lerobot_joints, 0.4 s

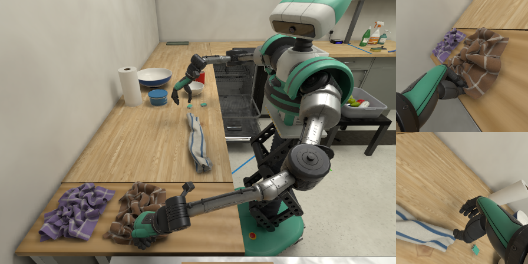R joints 66 51 -64 112 53 -81 52, 499 -162 1048, -10 -1 -100, 99 6 -10, 45, tips 15 17 124, 21 77 125, 4 77 125, -12 77 121, -28 79 109. L joints 47 62 -45 57 97 -53 -44, 546 514 933, 0 0 -100, -93 37 0, 0, tips 10 -44 125, 22 -49 125, 3 -52 127, -12 -47 122, -28 -49 109. Torso joints 353. Base. Camera 397 856 1557, 2 -82 -57, -100 -2 -1
{"right_j1.pos": 66.3, "right_j2.pos": 51.4, "right_j3.pos": -64.4, "right_j4.pos": 111.7, "right_j5.pos": 52.5, "right_j6.pos": -80.9, "right_j7.pos": 51.7, "right_grip.pos": 47, "right_thumb_x.pos": 15.1, "right_thumb_y.pos": 16.8, "right_thumb_z.pos": 124.0, "right_index_x.pos": 20.8, "right_index_y.pos": 76.9, "right_index_z.pos": 125.2, "right_middle_x.pos": 4.0, "right_middle_y.pos": 77.2, "right_middle_z.pos": 125.1, "right_ring_x.pos": -12.3, "right_ring_y.pos": 77.0, "right_ring_z.pos": 121.3, "right_little_x.pos": -27.8, "right_little_y.pos": 79.3, "right_little_z.pos": 109.5, "left_j1.pos": 46.9, "left_j2.pos": 62.3, "left_j3.pos": -45.3, "left_j4.pos": 56.7, "left_j5.pos": 97.1, "left_j6.pos": -52.7, "left_j7.pos": -43.8, "left_grip.pos": 0, "left_thumb_x.pos": 9.6, "left_thumb_y.pos": -43.7, "left_thumb_z.pos": 124.7, "left_index_x.pos": 21.8, "left_index_y.pos": -49.2, "left_index_z.pos": 125.3, "left_middle_x.pos": 3.2, "left_middle_y.pos": -51.7, "left_middle_z.pos": 126.5, "left_ring_x.pos": -12.2, "left_ring_y.pos": -47.0, "left_ring_z.pos": 121.9, "left_little_x.pos": -28.0, "left_little_y.pos": -49.3, "left_little_z.pos": 109.2, "t1.pos": 352.7, "forward.pos": 0.0, "left.pos": 0.0, "turn_left.pos": 0.0}

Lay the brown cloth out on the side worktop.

{"right_j1.pos": 66.3, "right_j2.pos": 51.4, "right_j3.pos": -64.4, "right_j4.pos": 111.7, "right_j5.pos": 52.5, "right_j6.pos": -80.9, "right_j7.pos": 51.7, "right_grip.pos": 47, "right_thumb_x.pos": 15.1, "right_thumb_y.pos": 17.0, "right_thumb_z.pos": 124.0, "right_index_x.pos": 20.9, "right_index_y.pos": 77.6, "right_index_z.pos": 125.2, "right_middle_x.pos": 4.2, "right_middle_y.pos": 77.4, "right_middle_z.pos": 125.0, "right_ring_x.pos": -12.3, "right_ring_y.pos": 76.4, "right_ring_z.pos": 121.4, "right_little_x.pos": -27.7, "right_little_y.pos": 79.6, "right_little_z.pos": 109.5, "left_j1.pos": 46.9, "left_j2.pos": 62.7, "left_j3.pos": -45.2, "left_j4.pos": 57.3, "left_j5.pos": 97.0, "left_j6.pos": -52.9, "left_j7.pos": -43.3, "left_grip.pos": 0, "left_thumb_x.pos": 16.9, "left_thumb_y.pos": -67.2, "left_thumb_z.pos": 115.4, "left_index_x.pos": 19.7, "left_index_y.pos": -35.8, "left_index_z.pos": 120.3, "left_middle_x.pos": 4.8, "left_middle_y.pos": -43.2, "left_middle_z.pos": 122.0, "left_ring_x.pos": -12.2, "left_ring_y.pos": -47.4, "left_ring_z.pos": 121.8, "left_little_x.pos": -27.9, "left_little_y.pos": -49.3, "left_little_z.pos": 109.2, "t1.pos": 352.7, "forward.pos": 0.0, "left.pos": 0.0, "turn_left.pos": 0.0}
